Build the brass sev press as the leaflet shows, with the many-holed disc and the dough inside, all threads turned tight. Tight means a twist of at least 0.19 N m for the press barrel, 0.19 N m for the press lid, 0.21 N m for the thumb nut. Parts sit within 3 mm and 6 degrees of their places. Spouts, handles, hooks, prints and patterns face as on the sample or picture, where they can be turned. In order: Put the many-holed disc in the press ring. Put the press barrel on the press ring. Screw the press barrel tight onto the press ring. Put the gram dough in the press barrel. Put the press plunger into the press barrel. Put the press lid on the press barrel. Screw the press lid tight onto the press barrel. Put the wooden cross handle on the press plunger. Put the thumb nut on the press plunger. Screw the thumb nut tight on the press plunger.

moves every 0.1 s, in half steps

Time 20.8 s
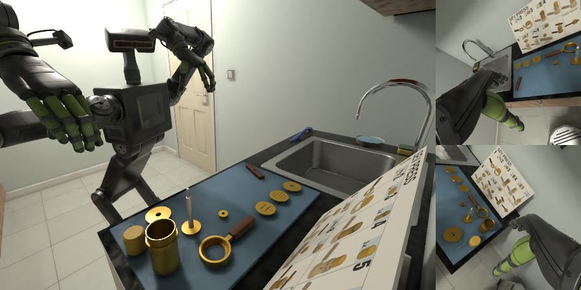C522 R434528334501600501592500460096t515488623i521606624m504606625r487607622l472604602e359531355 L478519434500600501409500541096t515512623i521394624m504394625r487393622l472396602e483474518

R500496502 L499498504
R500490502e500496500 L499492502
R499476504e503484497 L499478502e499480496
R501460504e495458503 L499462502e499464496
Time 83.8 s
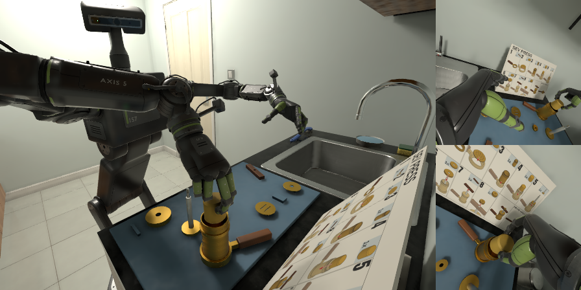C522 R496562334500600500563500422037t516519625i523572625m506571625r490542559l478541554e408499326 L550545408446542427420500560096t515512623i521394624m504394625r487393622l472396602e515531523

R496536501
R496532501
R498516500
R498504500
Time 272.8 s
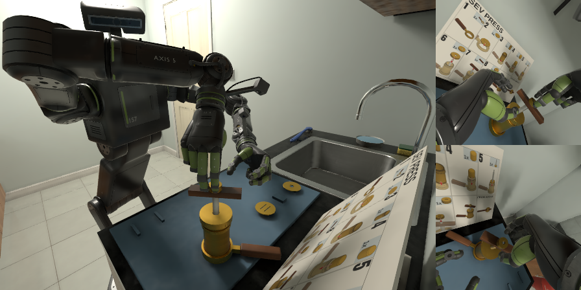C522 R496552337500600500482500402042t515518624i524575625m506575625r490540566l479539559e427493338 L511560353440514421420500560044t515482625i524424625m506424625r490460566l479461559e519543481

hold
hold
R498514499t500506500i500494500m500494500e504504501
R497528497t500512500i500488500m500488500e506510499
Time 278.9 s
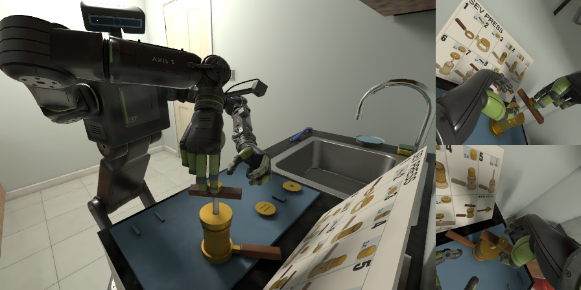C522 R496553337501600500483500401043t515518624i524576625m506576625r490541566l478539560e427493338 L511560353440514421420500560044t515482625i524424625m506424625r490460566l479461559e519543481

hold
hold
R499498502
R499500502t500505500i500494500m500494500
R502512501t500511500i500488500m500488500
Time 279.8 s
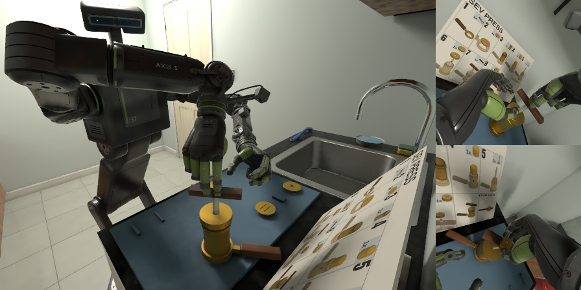C522 R497556337500600500483500401023t514527625i524566626m506565625r490541566l478539560e428495338 L511560352440514421420500560044t515482625i524424625m506424625r490460566l479461559e519543480

Rt503517494i498489496m500491496r500500497l501500497
Rt503522492i498487496m500489495
Rt503517495i499490497m500492497r500500497
Rt502518495i499489497r500500497l501501497
Rm499492497
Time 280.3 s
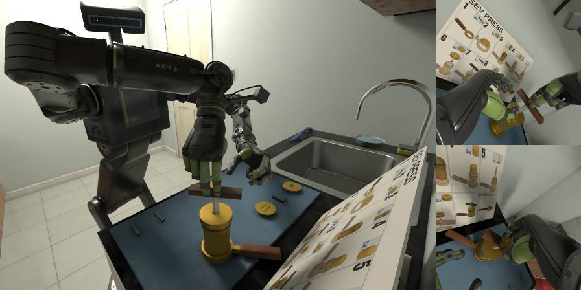C522 R497556337500600500483500401020t515528624i524564625m506563625r490541562l479539556e428495338 L510560353440514421420500560044t515482625i524424625m506424625r490460566l479461559e519543480

Rr500500497
Rt503518495r500500497l500500498
hold
Rr500501497l500500498
R499498502
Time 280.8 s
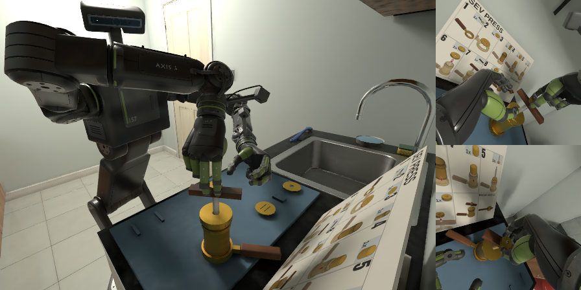C522 R497556337500600500483500401020t515529624i524564625m506563624r490541558l479540553e428495338 L510560353440514421420500560044t515482625i524424625m506424625r490460566l479461559e519543481

R499488502
R499478502r500501499l500501499
R499480502t502519494i498488496m500492497
Rt503522493i498486496m500491497
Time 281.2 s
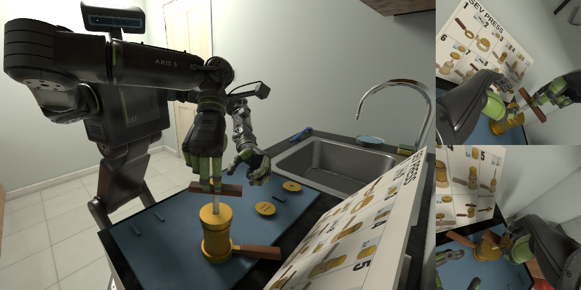C522 R497554337499600501483500401019t515529624i524564625m506562624r490542557l478541552e428494338 L511560352440514421420500560044t515482625i524424625m506424625r490460566l479461559e519543481

Rt503524491i497485495m500490496r499501499l500501499
Rt503526491i497484495
Rt503526490
R498494499506500499500e496496499
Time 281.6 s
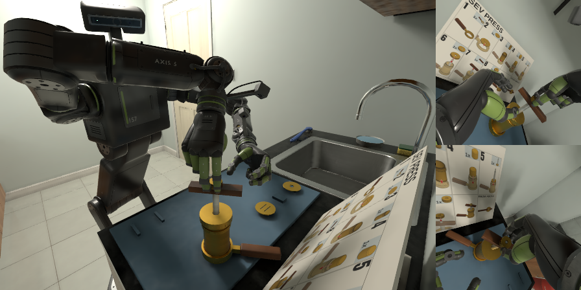C522 R497554337500600501483501401019t515529624i524564626m506562625r490543556l478542551e428494338 L511560352440514421420500560044t515482625i524424625m506424625r490460566l479461559e519543481

R495492497512500497500
R496492499509500496500
Rt503524491
R499498504502500500500
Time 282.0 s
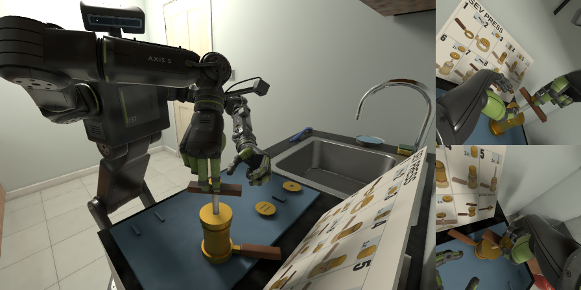C522 R496553336501600506483506402018t515530624i524565626m506561624r490543556l478542551e426493337 L510560352440514421420500560044t515482625i524424625m506424625r490460566l479461559e519543481

R499502504
R499502504t503523492m500492497
hold
hold
hold
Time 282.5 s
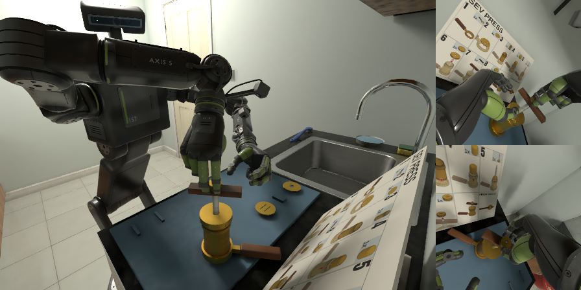C522 R496554337501600506483506402018t515529624i524565626m506561624r490543556l478542551e426494337 L511560352440514421420500560044t515482625i524424625m506424625r490460566l479461559e519543481

R499498502t501511497i499492498m500496499
R499496502t500501500i500500501m499500500
Rt500498500i500502500m500502500
Rt500496500i500504500m500505500
Rt500491500i500510499m501511500r500499502l500499501
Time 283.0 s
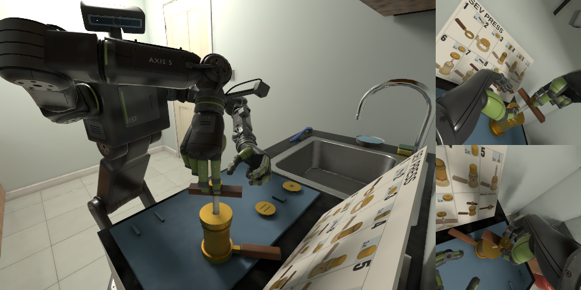C522 R496554337501600507483507402025t514526624i525568626m506565625r490543556l478542551e426494337 L510560353440514421420500560044t515482625i524424625m506424625r490460566l479461559e519543481

Rt501489500i499510499m501514500r501497503l501497503
Rt501493500i499507499m501509500r500498506l501498505
Rt500498500i499502500r500499504
Rm500500501r500500503
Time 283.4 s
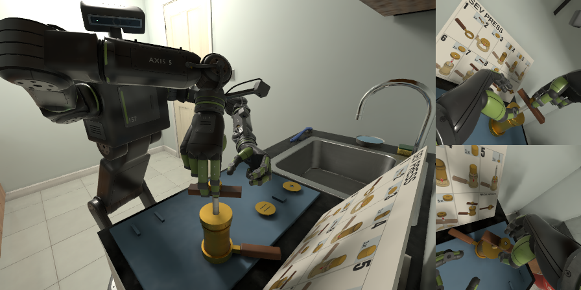C522 R496554337501600507483507402043t515518624i524576626m507576625r490540562l479539556e426494337 L511560352440514421420500560044t515482625i524424625m506424625r490460566l479461559e519543481

Rt500501500r500500502l500501503
Rr500500502
Rr500500502l500500502
Rr500500502l500500501
Rr500500502l500500501
R499496504496500501500r500500502l501500501
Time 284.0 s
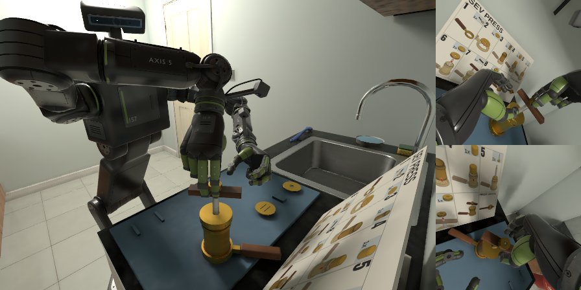C522 R496554337501600507483507402042t515518624i523576626m506575626r490540565l478540558e426494337 L510560352440514421420500560044t515482625i524424625m506424625r490460566l479461559e519543481

R499490506488500503500
R500486508488500503500
R497488507494500501500
R497492503l500499500
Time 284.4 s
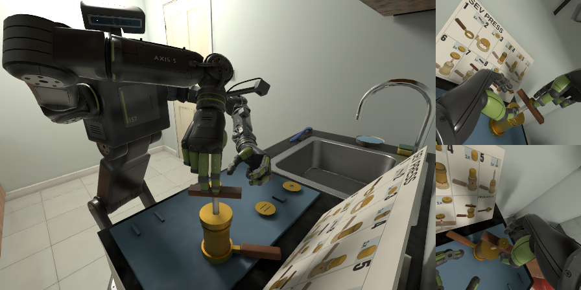C522 R497552337500600500483500401042t515518624i523576626m506575626r490540566l479540559e428493339 L511560353440514421420500560044t515482625i524424625m506424625r490460566l479461559e519543481

hold
R498496500
hold
hold
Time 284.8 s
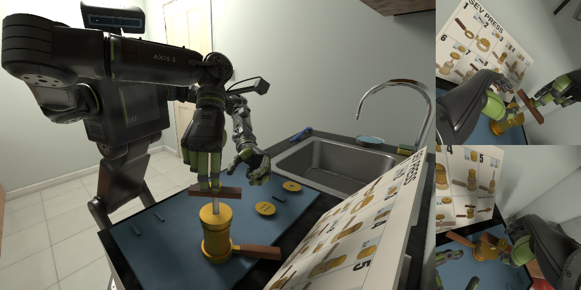C522 R496552337500600500483500401042t515518624i523576626m506575626r490540566l479539559e427492339 L511560352440514421420500560044t515482625i524424625m506424625r490460566l479461559e519543481

R499514502t500512500i500487500m500487500
R498528500
R498524500t500511500i500488499m500488499
Rt500504500i500497499
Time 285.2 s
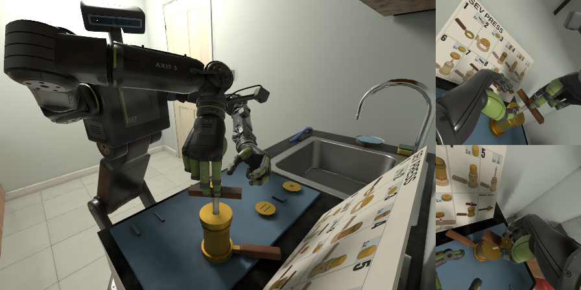C522 R497556337500600500483500401022t515527625i524565626m506564626r490540566l479539559e428494338 L511560352440514421420500560044t515482625i524424625m506424625r490460566l479461559e519543481

R499500502t501509497i499494498m500496498r500500499
Rt502519493i498489497m499491496r500500497l500501498
Rt503528489i498485495m499487494l501500497
Rr500500497l501501497
Ri498484495r500500497l501501498
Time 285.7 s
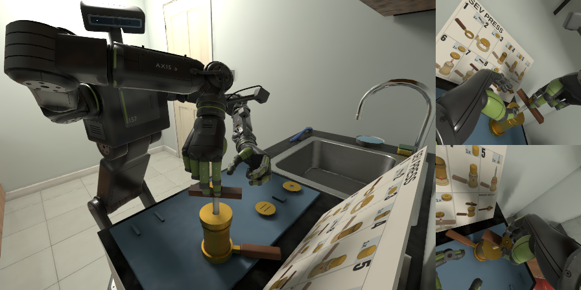C522 R497556337500600500483500401019t514529624i524564625m506562625r490540563l479539557e428495338 L510560353440514421420500560044t515482625i524424625m506424625r490460566l479461559e519543480

Rt504526491r500500497l501500498
Rr500500497l500500498
hold
Rt504526490r500501497l500500498
hold
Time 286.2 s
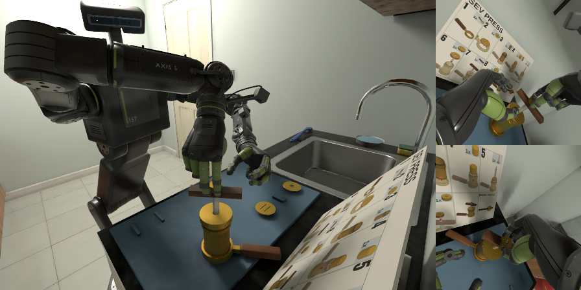C522 R497556337500600500483500401019t514529624i524564626m506562624r490540560l479540554e428495338 L510560352440514421420500560044t515482625i524424625m506424625r490460566l479461559e519543480

R499496502m500489496r500501498l500501498
R499488502
R499480502r499501499
R499480502
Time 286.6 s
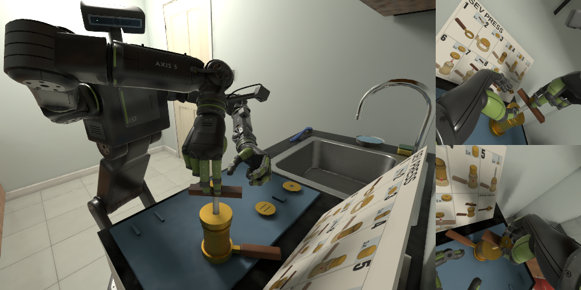C522 R497555337499600500483500401019t514530624i525564626m506562625r490541557l478541552e428494338 L511560352440514421420500560044t515482625i524424625m506424625r490460566l479461559e519543480

Rt504524491r500501499l500501499
hold
Rt504523492m500490496r500501499
R499492502i497485495
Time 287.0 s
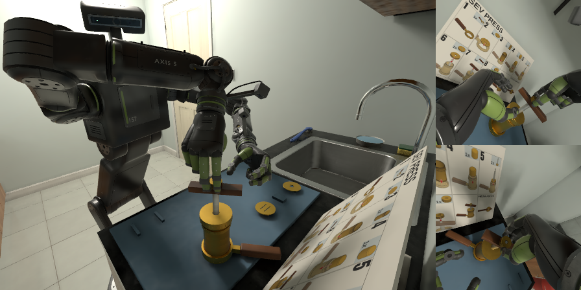C522 R496554337500600500483500401019t515529624i525564626m506562625r490542556l478542551e428494338 L510560352440514421420500560044t515482625i524424625m506424625r490460566l479461559e519543481

R499492502496502499500t504522492m500491496r499501499
R497494507487508499500
R498496509485508499500
R498496509492506500500
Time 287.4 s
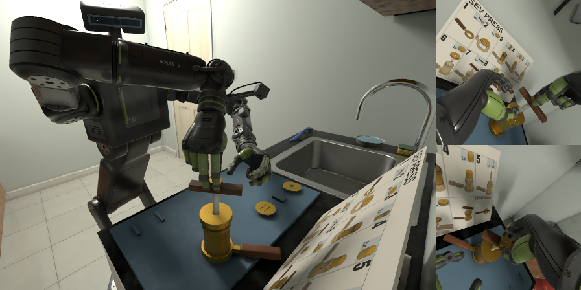C522 R497553338500600494479494402019t516529624i524564626m507562625r490543556l478542551e430493340 L511560352440514421420500560044t515482625i524424625m506424625r490460566l479461559e519543481

R499496504498502500500
R498502500
R496504501e505500505
R496502501
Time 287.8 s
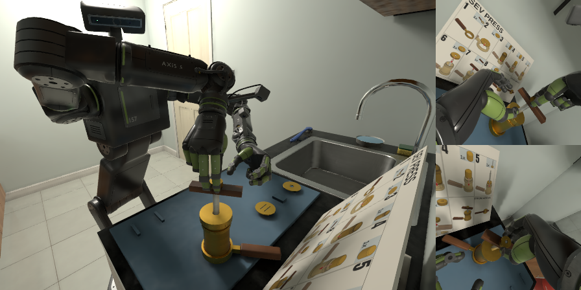C522 R497554338500600493478493403019t516529624i524564626m507562625r490543556l478542551e430493340 L511560353440514421420500560044t515482625i524424625m506424625r490460566l479461559e519543481

hold
hold
R499496502498500500500
Rt502523492m499492497
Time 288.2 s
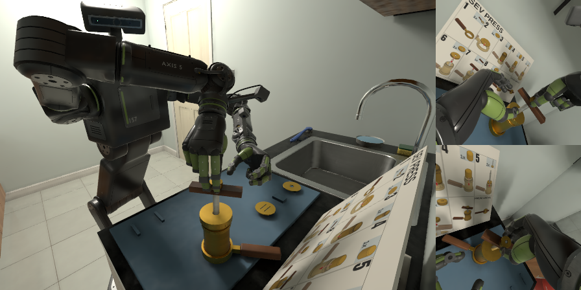C522 R496554338500600493478493403019t516529624i524564626m507562625r490543556l478542551e430493341 L511560353440514421420500560044t515482625i524424625m506424625r490460566l479461559e519543481

hold
hold
R497498503t501513496i498491497m500495498
R497496503t501501500i500499500m500499500
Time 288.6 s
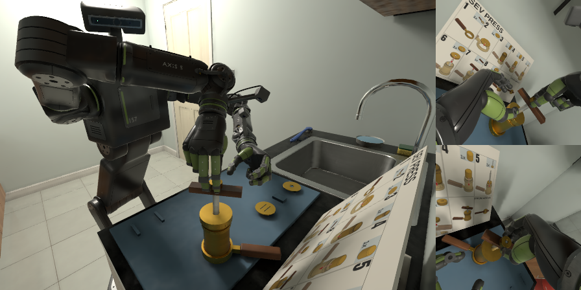C522 R496555338500600492478492403019t515529624i524565626m506562625r490543556l478542551e430493341 L511560353440514421420500560044t515482625i524424625m506424625r490460566l479461559e519543481

Rt501498500i500502500m501502500
Rt501496500i500504500m501504500
Rt500492499i500509499m500510499r500499502l500499501
Rt500489500i499511499m500514499r500499504l501498503
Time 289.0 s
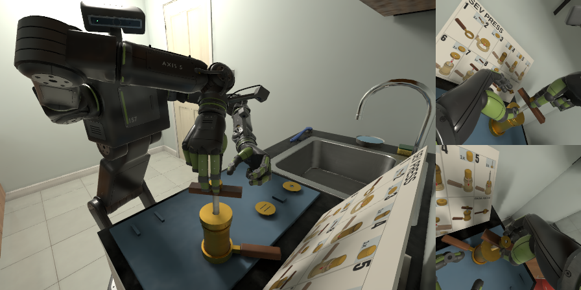C522 R496554338500600492478492403028t516525624i524569626m507567625r490543556l478542551e430493341 L511560353440514421420500560044t515482625i524424625m506424625r490460566l479461559e519543481

Rt499493501i500507500m500511500l500499504
Rm500504500r500499506l500500504
Ri500499500l500499502
Rt500501500r500500504l500500502
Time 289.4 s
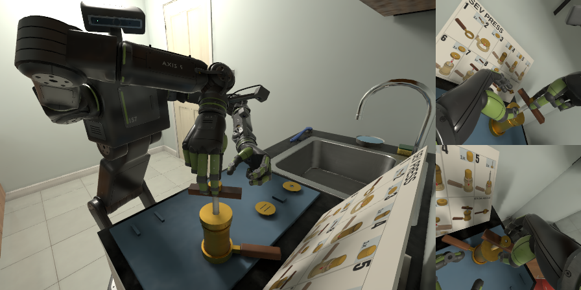C522 R496554338500600492478492403044t515518625i524576626m507576625r490541562l478540556e430493341 L511560353440514421420500560044t515482625i524424625m506424625r490460566l479461559e519543481

Rr500500502l501500502
Rr500500502l501500502
R498496500504500499500
R499490496512500499500l500500501
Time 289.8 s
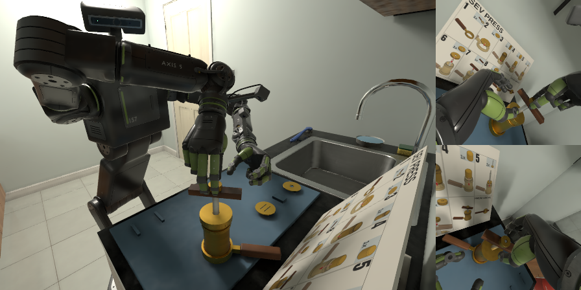C522 R496554338500600494478495403042t515518625i524575625m507576625r490541565l478540558e430493340 L511560353440514421420500560044t515482625i524424625m506424625r490460566l479461559e519543480

R497488495514500499500r500499501l500500501
R497488497
R498490500502500500500
hold
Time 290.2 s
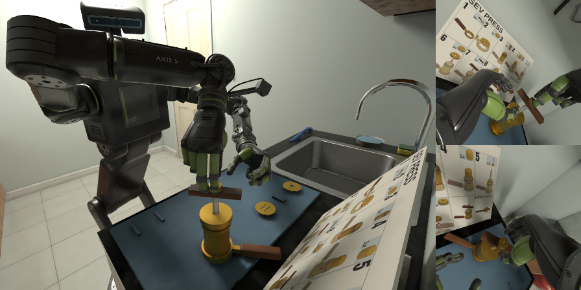C522 R496552337500600500478500402042t515518625i524575625m507576625r490540566l478540559e428493339 L510560352440514421420500560044t515482625i524424625m506424625r490460566l479461559e519543481

Rl501499501
hold
hold
R499508504
R500518510
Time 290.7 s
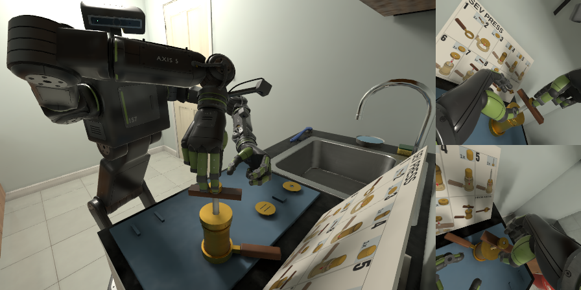C522 R497552337500600500478500402042t515518625i524575625m507576625r490540566l479539560e429493339 L511560353440514421420500560044t515482625i524424625m506424625r490460566l479461559e519543481

R501516514
R501504514
R500498510
R500496508
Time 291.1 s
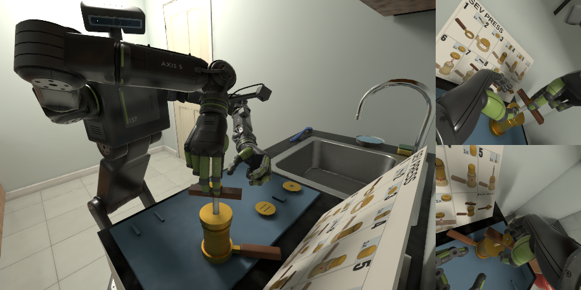C522 R497555340500600500478500402042t515518625i524576625m507576625r490540566l479539560e430494340 L511560353440514421420500560044t515482625i524424625m506424625r490460566l479461559e519543481

R499498506
R499498506
hold
Ri500498500m500499501
hold
Rm500498500
Ri499497500
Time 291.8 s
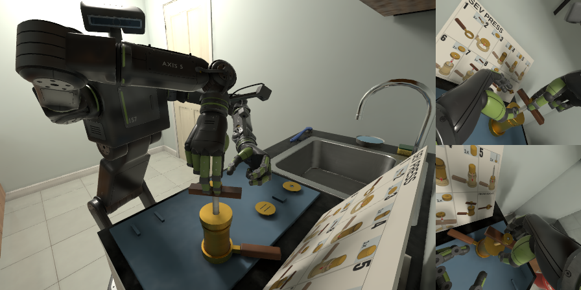C522 R497555340500600500478500402043t515518625i524576625m507576626r490540566l479539560e431494340 L510560352440514421420500560044t515482625i524424625m506424625r490460566l479461559e519543480

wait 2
Rm500498500
R499496502
R498494500i500497500
hold
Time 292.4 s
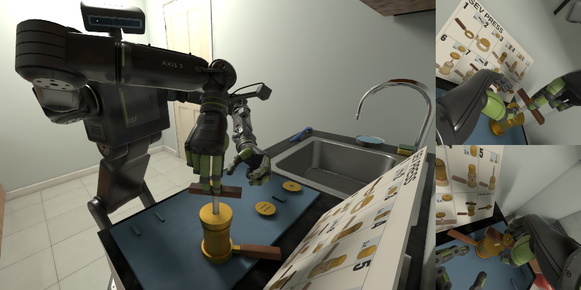C522 R497555340500600500478500402042t515518625i523575626m506575626r490540566l479539560e430494340 L510560352440514421420500560044t515482625i524424625m506424625r490460566l479461559e519543481

R498496500
R498496500m499499499
R498496500i500498499
R498496499
Ri500499499
R495496497m501501501
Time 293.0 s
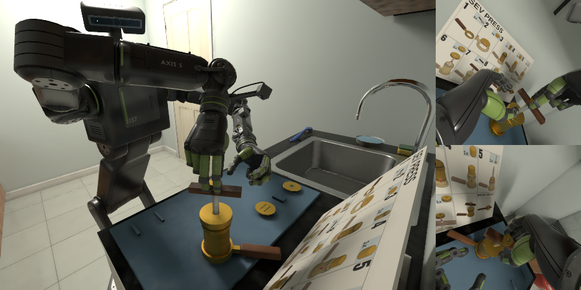C522 R497554339500600500478500402040t515518625i524574625m505574625r490540566l479539560e430494340 L511560353440514421420500560044t515482625i524424625m506424625r490460566l479461559e519543481

R494498491
R493498487i500501500
R496498491
hold
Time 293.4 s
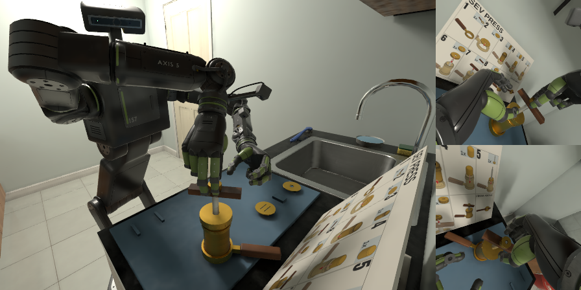C522 R497554337500600500478500402041t515519625i524574625m506575626r490540566l479539560e429494339 L510560353440514421420500560044t515482625i524424625m506424625r490460566l479461559e519543481

Ri500501501
hold
R499498504
R500500510
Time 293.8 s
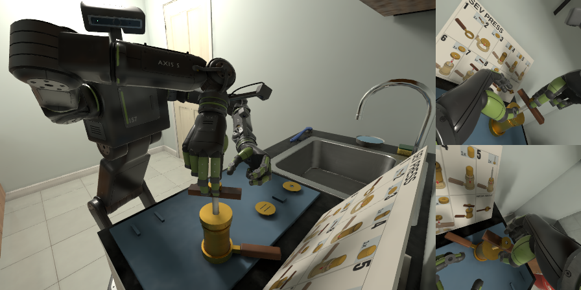C522 R497554337500600500478500402042t515519625i524575626m506575626r490540566l479539560e429494339 L511560353440514421420500560044t515482625i524424625m506424625r490460566l479461559e519543481

R501500514
R499500515
R499498513
hold
